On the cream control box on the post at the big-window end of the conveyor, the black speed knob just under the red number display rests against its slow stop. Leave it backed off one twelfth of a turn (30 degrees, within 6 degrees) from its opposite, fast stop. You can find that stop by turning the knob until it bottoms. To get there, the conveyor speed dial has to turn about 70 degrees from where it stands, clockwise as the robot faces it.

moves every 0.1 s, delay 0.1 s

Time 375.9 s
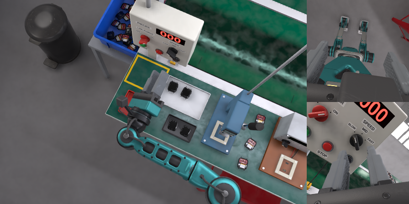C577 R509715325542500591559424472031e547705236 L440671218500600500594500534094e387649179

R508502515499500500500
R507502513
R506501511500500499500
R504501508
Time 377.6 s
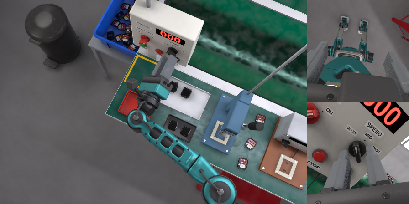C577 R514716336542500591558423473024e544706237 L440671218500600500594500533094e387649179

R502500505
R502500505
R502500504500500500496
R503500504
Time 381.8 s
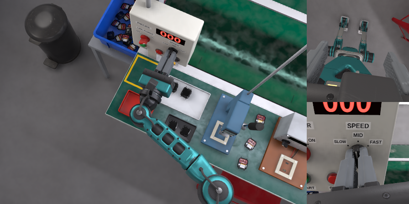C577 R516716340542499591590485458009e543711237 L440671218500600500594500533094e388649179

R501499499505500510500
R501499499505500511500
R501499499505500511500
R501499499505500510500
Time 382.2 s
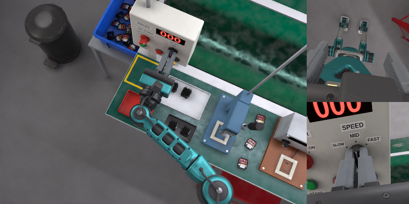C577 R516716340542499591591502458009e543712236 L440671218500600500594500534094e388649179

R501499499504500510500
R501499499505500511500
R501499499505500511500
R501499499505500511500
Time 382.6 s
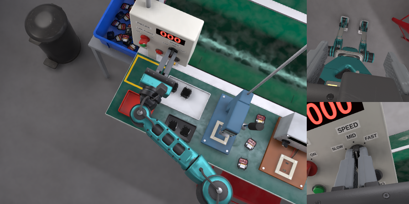C577 R516716340543499590589520458009e543713236 L440671218500600500594500534094e388649179

R501499499505500511500
R501499500505500510500
R501499500505500510500
R501499500505500511500
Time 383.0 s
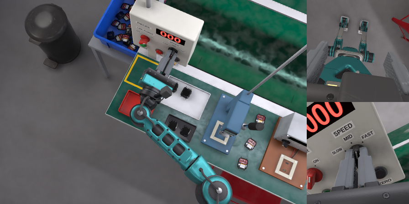C577 R516716340543499590584536460009e543715236 L440671218500600500594500534094e388649179

R501499500505500511500
R501499500505500511500
R501499500505500510500
R501499500505500510500
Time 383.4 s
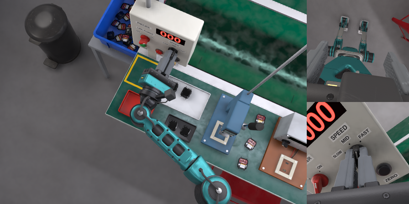C577 R516717340543500590577552464009e543716236 L440671218500600500594500534094e388649179

R501499500504500510500
R501499500504500509500
R501499500504500508500
R501499500503499507500
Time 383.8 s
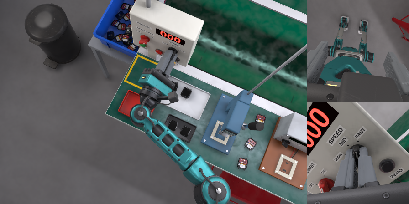C577 R516717340543500590569564467009e542718236 L440671218500600500594500534094e388649179

R501499499502499504500
R501499499501500503500
R501499499501500502500
R501499499501500502500
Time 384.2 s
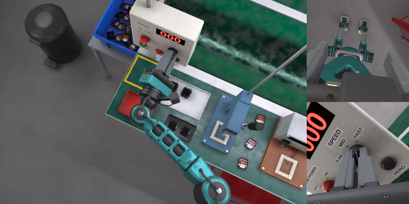C577 R516717340543500590565570469009e542718236 L440671218500600500594500534094e388649179

R501499499501500502500
R501499500501500502500
R501499500501500502500
R501499500501500502500
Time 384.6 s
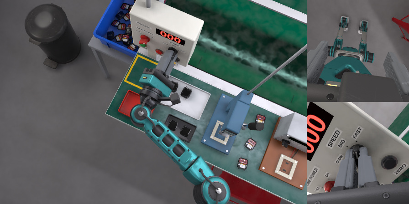C577 R516717340543500590563572470009e542718236 L440671218500600500594500534094e388649179

R501499500501500502500
R501499500501500502500
R500499500501500502500
R500499500501500502500
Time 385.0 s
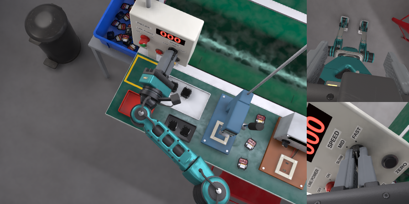C577 R516717340543500590560574472009e542719236 L440671218500600500594500534094e388649179

R500499500501500502500
R500499500501500502500
R501499500501500502500
R501499500501500502500
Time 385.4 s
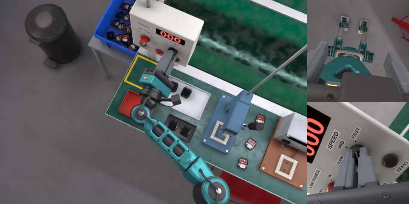C577 R516717339543500590558577473009e542719235 L440671218500600500594500534094e388649179

R501499500501500503500
R500500500500500500500
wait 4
R500500500499500498500
R500500500498500496500
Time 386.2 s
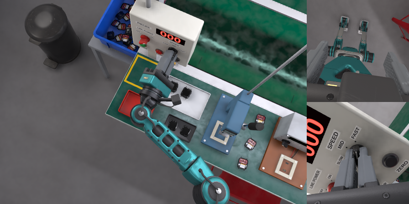C577 R516717339543500590558576472009e542719236 L440671218500600500594500534094e388649179

R500500500497500494500
R500500500496500493500
R500500500496500491500
R500500500495500490500
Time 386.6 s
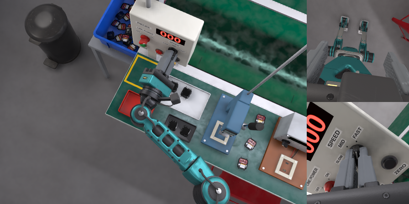C577 R516717340543500590565569469009e542718236 L440671218500600500594500534094e388649179

R500500500495500490500
R500500500495500490500
R500500500495500490500
R500500500495500490500
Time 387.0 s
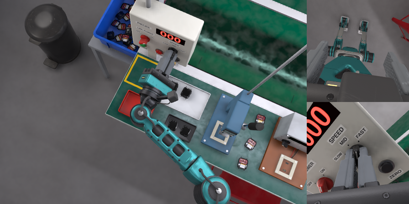C577 R516717340543500590575555464009e542717236 L440671218500600500594500534094e388649179

R500500500496500491500
R500500500496500491500
R500500500496500492500
R500500500497500494500
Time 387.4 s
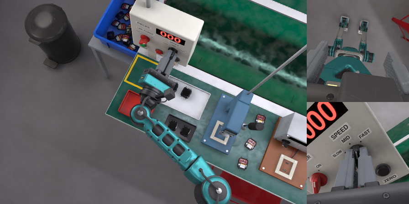C577 R516716340543500590582542461009e543716236 L440671218500600500594500534094e388649179

R500500500498500495500
R500500500498500496500
hold
R500500500500500499500
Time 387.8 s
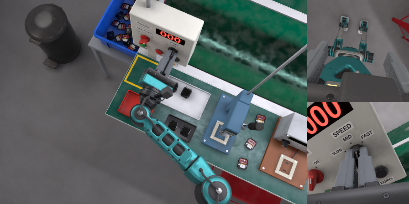C577 R516716340543500590585535460009e543715236 L440671218500600500594500534094e388649179

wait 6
R500501500500500500517
hold
hold
hold
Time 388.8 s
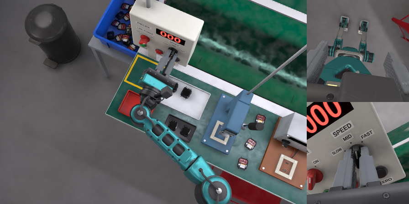C577 R516717340543500590585534460021e543715236 L440671218500600500594500534094e388649179

hold
hold
R499499499500500500505
R498499496
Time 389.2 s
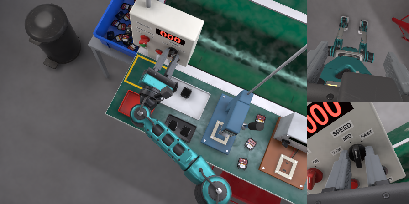C577 R516717339543500590585534460031e543715236 L440671218500600500594500534094e388649179

R497500493500500500511
R496500490
R494500487500500500518
R492500483
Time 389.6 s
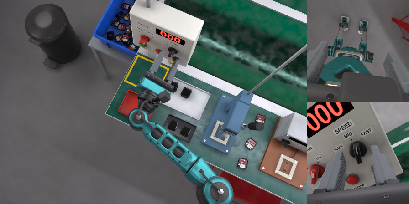C577 R514717335543500590585534460051e544716235 L440671218500600500594500534094e388649179

R491501479500500500521
R489501477
R488500476500500500520
R488499476
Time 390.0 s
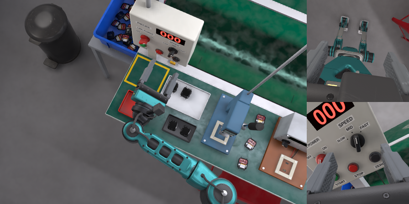C577 R509717325542500591585534460080e547717234 L440671218500600500594500534094e388649179

R489499477500501500514
R489500478e500499500
R490500481
R492500485
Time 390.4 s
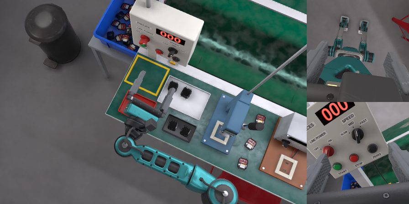C577 R504716315543500590585534460094e547717234 L440671218500600500594500533094e387649179

R495500490
hold
R500500499
hold
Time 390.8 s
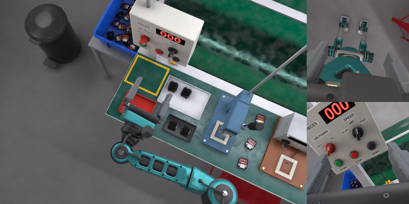C577 R503716312543500590585534460094e547717234 L440671218500600500594500534094e387649179

hold
hold
hold
hold
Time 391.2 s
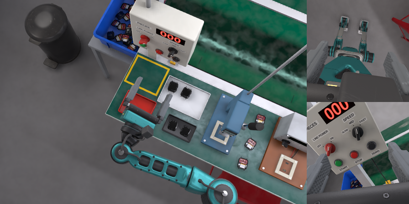C577 R503717312543500590585534460094e547717234 L440671218500600500594500534094e387649179

hold
hold
hold
hold
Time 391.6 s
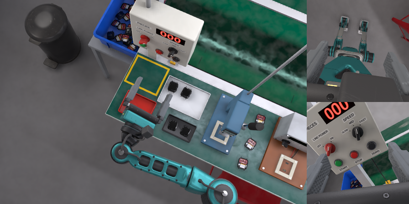C577 R503717312543500590585534460094e547717234 L440671218500600500594500534094e387649179

done
